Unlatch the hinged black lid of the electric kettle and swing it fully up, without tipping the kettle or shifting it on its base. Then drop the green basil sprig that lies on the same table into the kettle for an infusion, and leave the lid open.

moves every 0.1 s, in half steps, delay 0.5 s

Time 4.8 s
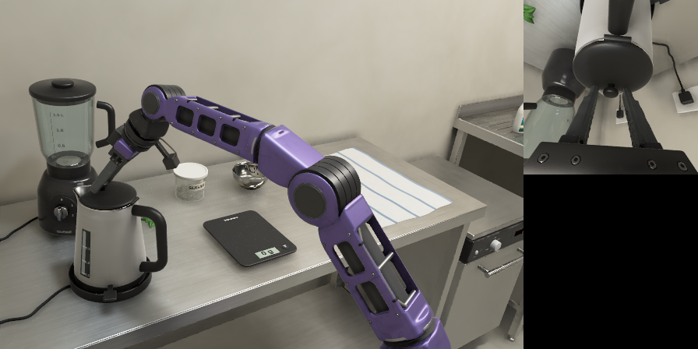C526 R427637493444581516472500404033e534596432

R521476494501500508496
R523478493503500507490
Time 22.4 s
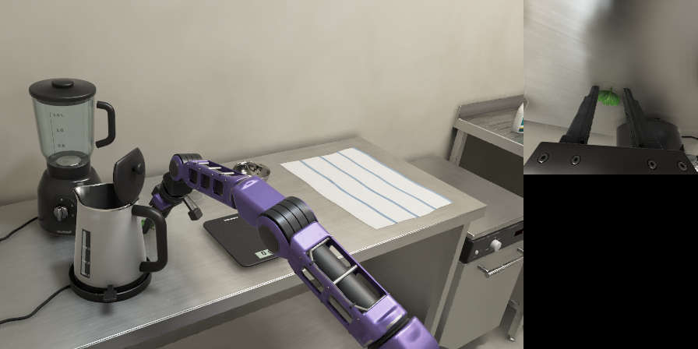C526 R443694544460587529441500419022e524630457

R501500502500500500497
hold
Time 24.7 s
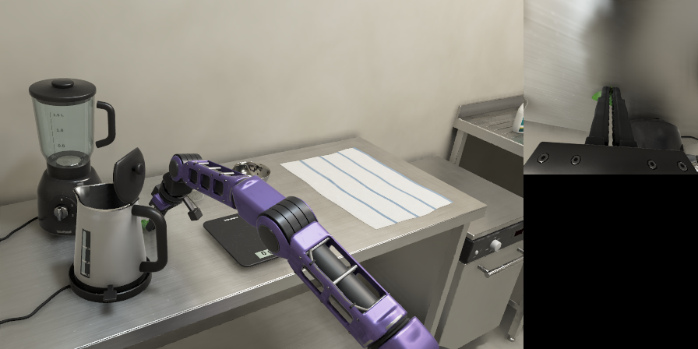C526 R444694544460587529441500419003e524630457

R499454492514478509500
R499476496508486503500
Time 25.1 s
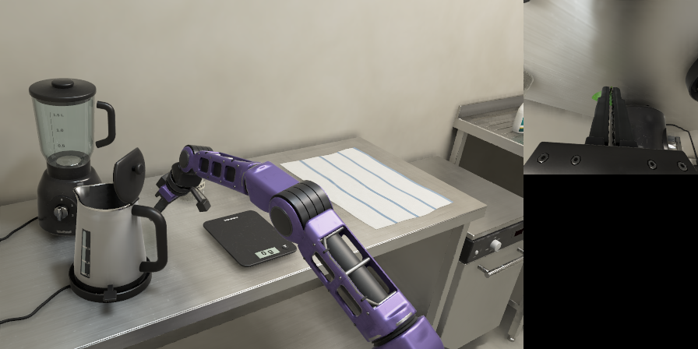C526 R445682543450581531454506411003e532615454

hold
hold
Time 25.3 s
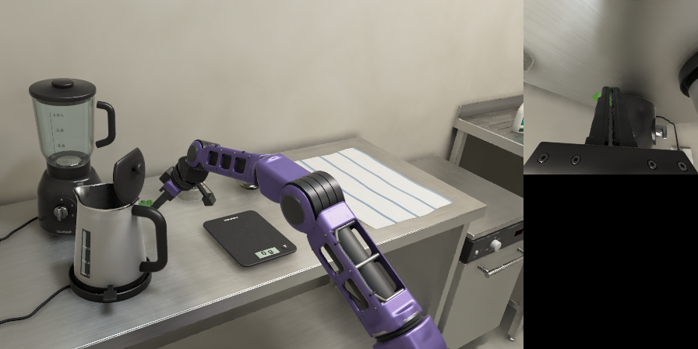C526 R445676542444577530463509408003e536611454

R497476497507488506500
R494454490515474511500
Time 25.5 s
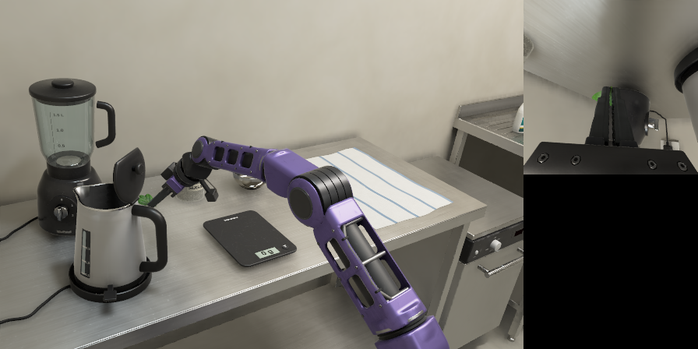C526 R445674541442576530467511406003e536611454

R493446488520470512500
R490454485520470512500e533480506
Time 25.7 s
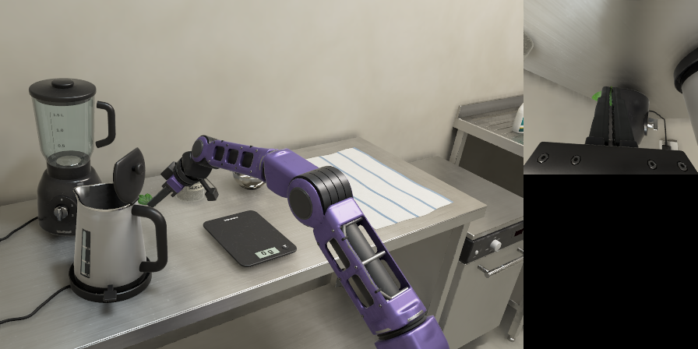C526 R445675541442576530466511407003e536611454

R489454483520468512500
R488454481518468512500
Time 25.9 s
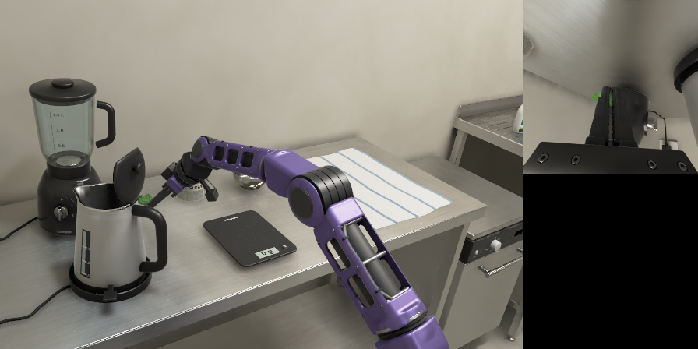C526 R444674541441575530467512406003e538610455

R488458481518470512500
R487458479520470512500
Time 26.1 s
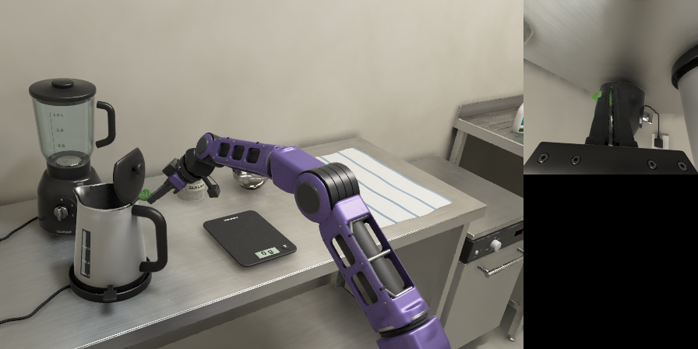C526 R444668540434570528477517404003e542607455

R487458477520468512500
R484462476518468512500
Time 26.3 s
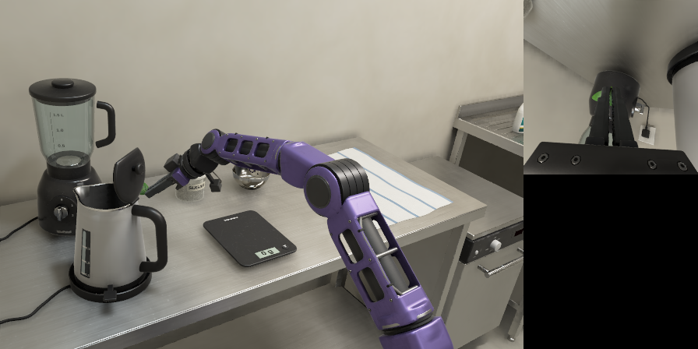C526 R443663538428565526487524404003e546605456

R484464476518468512500
R483464472520470512500
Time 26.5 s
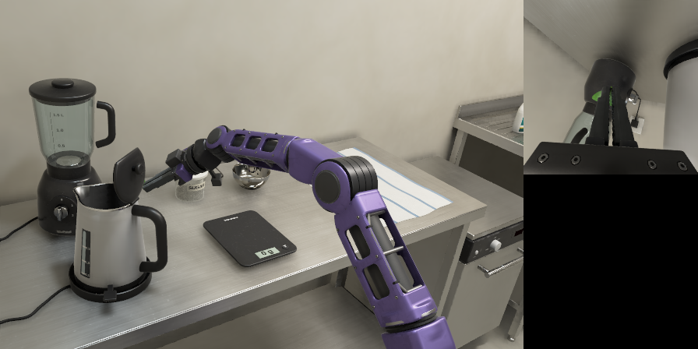C526 R442658536423560521497530405003e549605458

R485466472520470513500
R483470468518468512500
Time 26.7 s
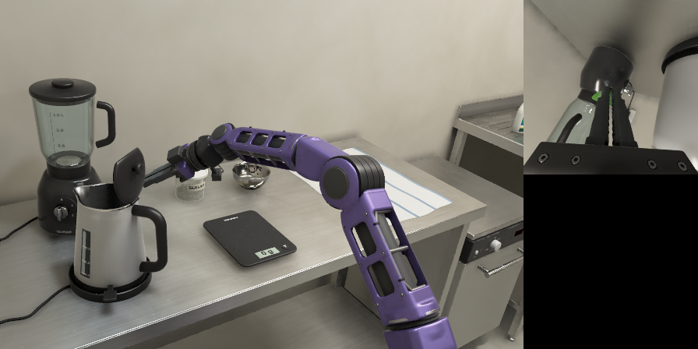C526 R440653534418555517507537408003e552605459

R484470470518468512500
R483470464520470512500
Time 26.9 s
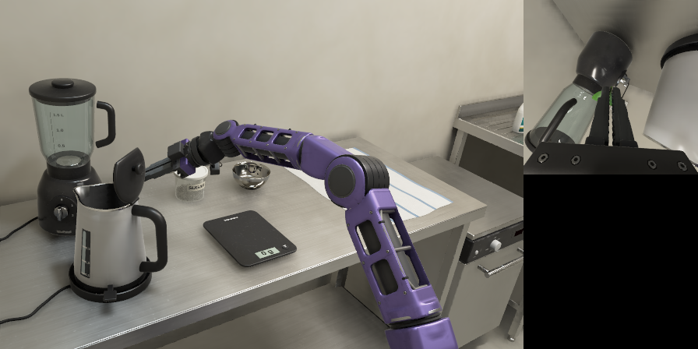C526 R439649531414550510516544412003e554606461

R485474463520470512500
R483476462520468512500
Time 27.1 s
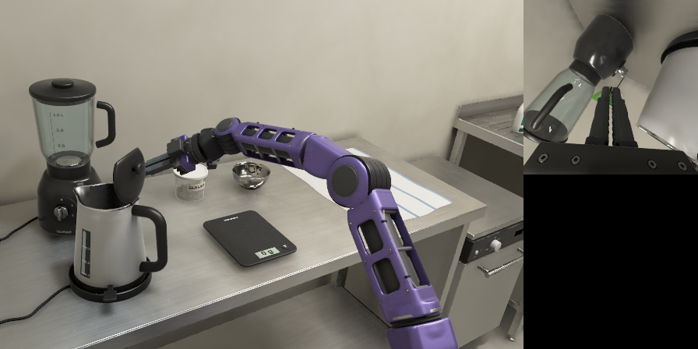C526 R437644528411546504523552418003e555607463

R482482460517468510500
R482482455519470510500
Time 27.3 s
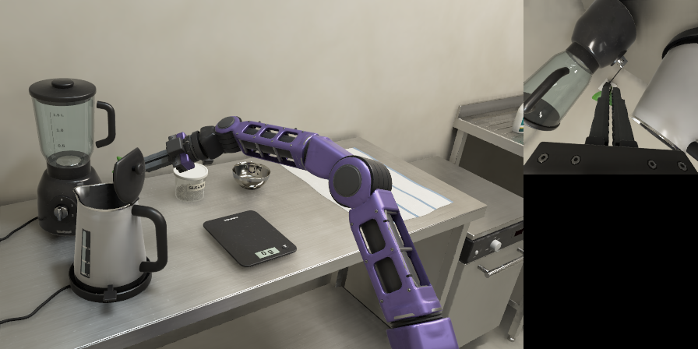C526 R435641525409542496530559425003e555609465

R483486453520470512500
R483492451518468512500
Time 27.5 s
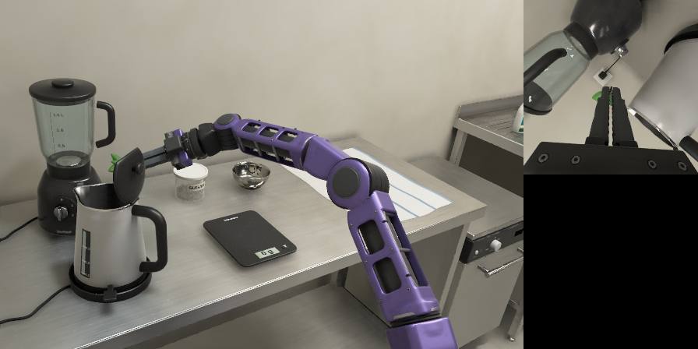C526 R433638521408538489535566433003e555611466

R485502450518468512500
R486510448520470512500
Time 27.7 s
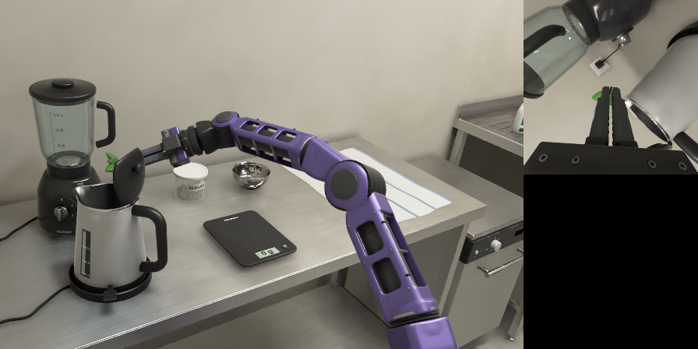C526 R432635517408535481540572443003e553614467

R491516456516476509500
R496520467509484507500
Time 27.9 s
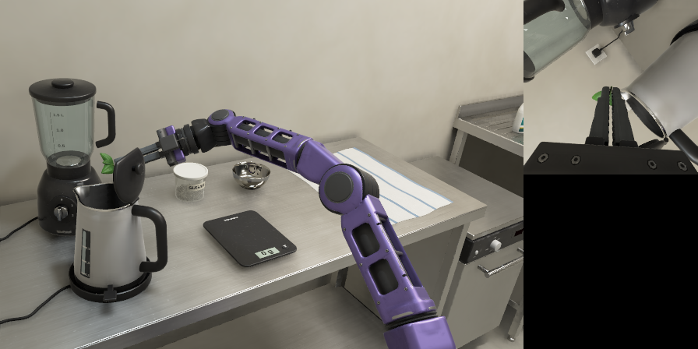C526 R430634511410534473543577453003e550616468

R497512482503492503500
hold
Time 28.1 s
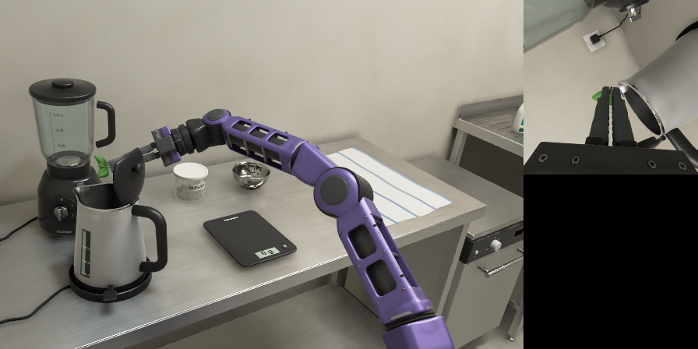C526 R428633506412532465544582464003e548619469

R500500500500498500500
hold
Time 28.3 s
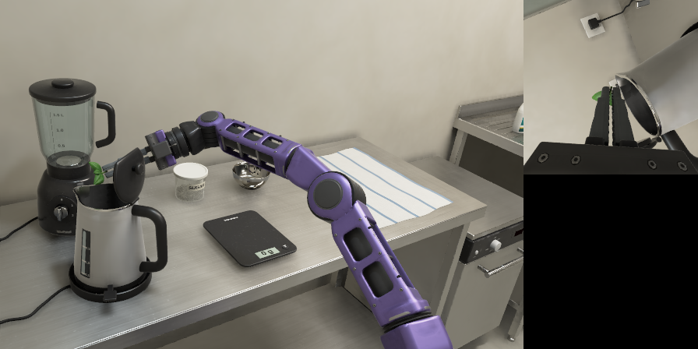C526 R427634501415531458544587475003e546621469

R500502500
R499500498502500499513
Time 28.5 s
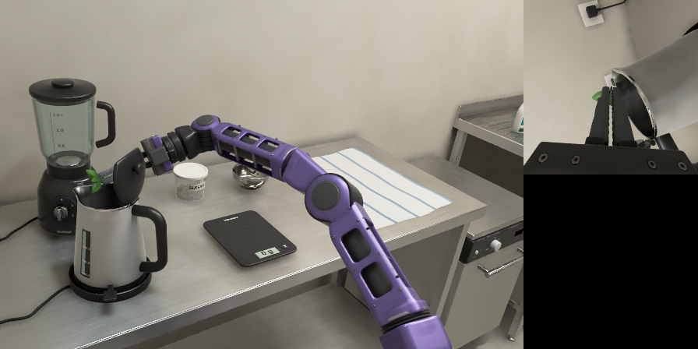C526 R426637498416530454543588480003e546621469

R500500500
hold
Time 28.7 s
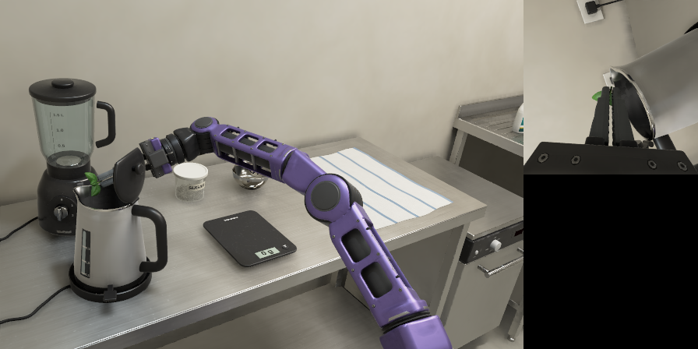C526 R426636497417530454543588480003e546622469

hold
R503498501
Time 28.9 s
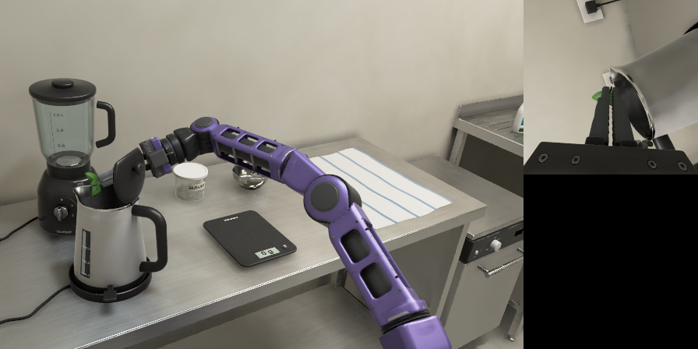C526 R426637497417530454543588480003e546622469

R519492510
R540484521
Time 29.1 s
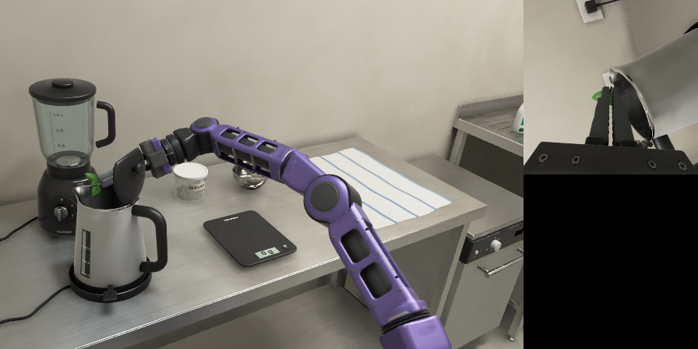C526 R426637497417531454543588481016e546622469

R561476534
R574472540
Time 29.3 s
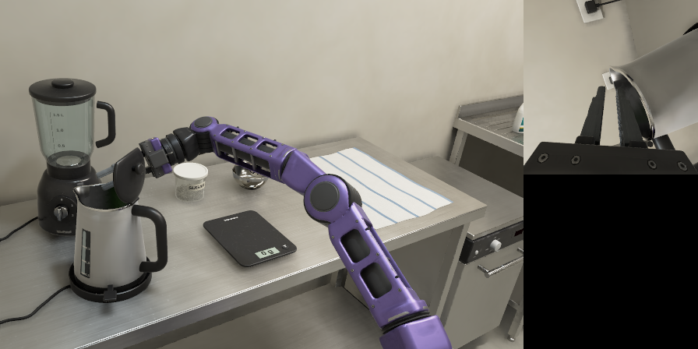C526 R426637497417531454543588481016e546622469

R582470543
R582468543498500501500
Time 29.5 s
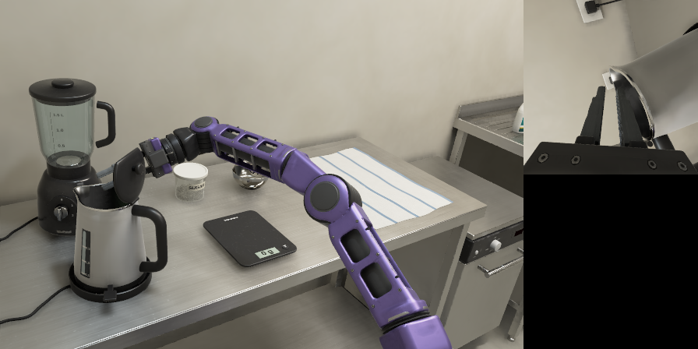C526 R427636498417531454543588481016e547621469

R577468543
R574470540500500500528
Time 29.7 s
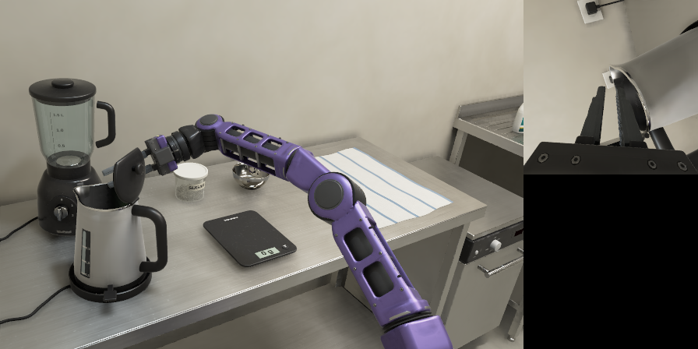C526 R432634501417531454543588481016e551619470

R557478531
R541484522
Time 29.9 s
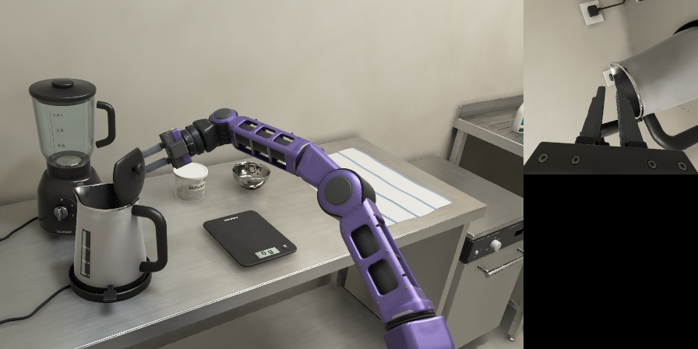C526 R441631505417531454543588481016e556617471

R520494512
hold
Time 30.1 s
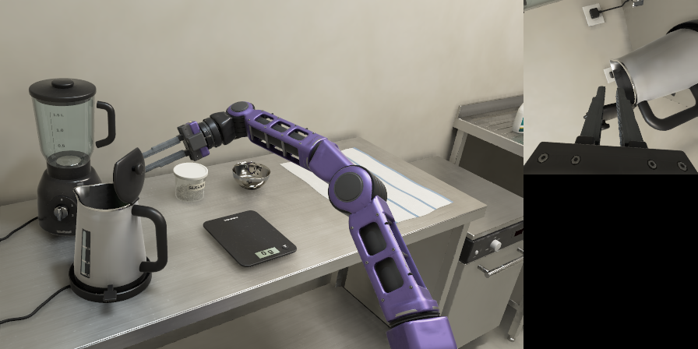C526 R450627510416530454543588480016e560617472

R500500500
hold
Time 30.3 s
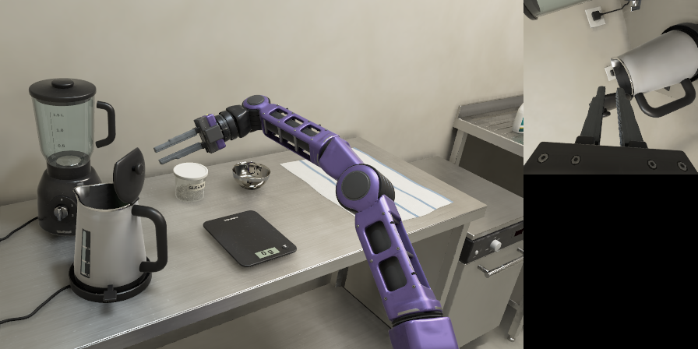C526 R458624514416530455543588481027e563617473

hold
hold
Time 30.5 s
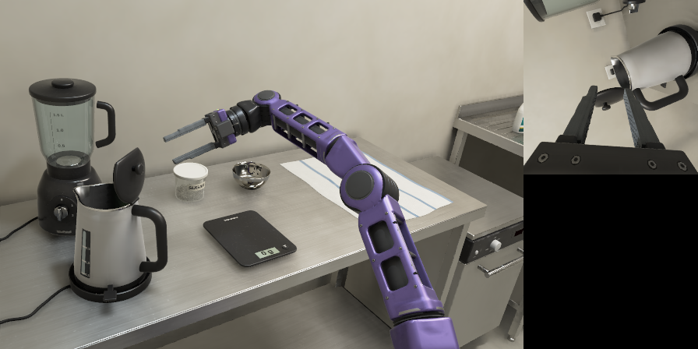C526 R461623516416530454543588481044e563617474

hold
hold
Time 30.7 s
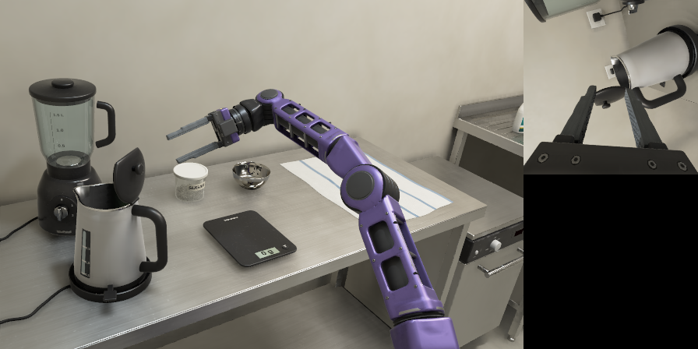C526 R461623517416530454543588481044e563617474

hold
hold
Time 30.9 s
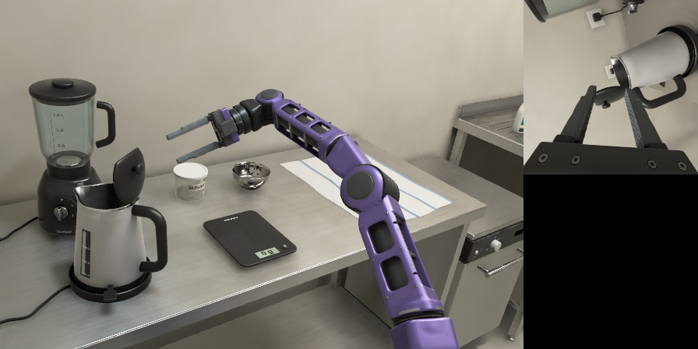C526 R462623517416530454543588481044e563617474

hold
hold
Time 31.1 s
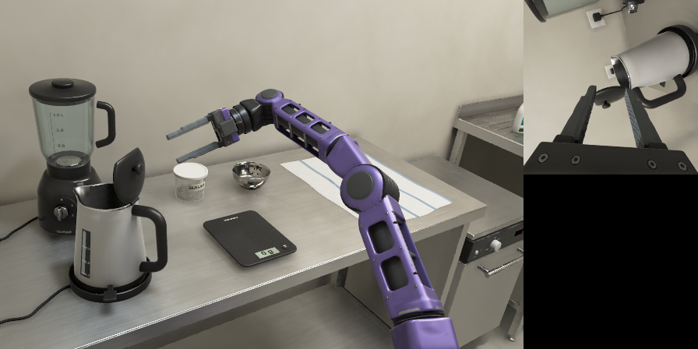C526 R461623517416530454543588481044e563617474

hold
hold
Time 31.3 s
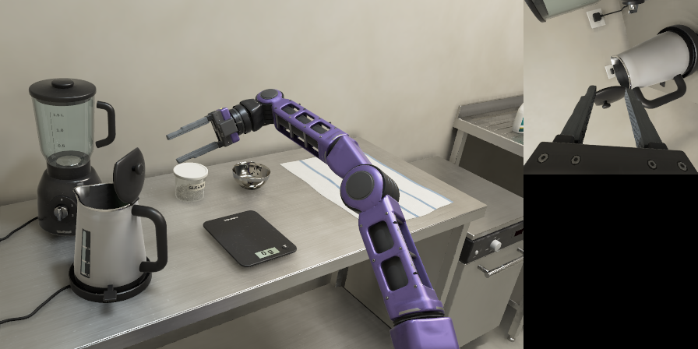C526 R461623517416530454543588481044e563617474

done
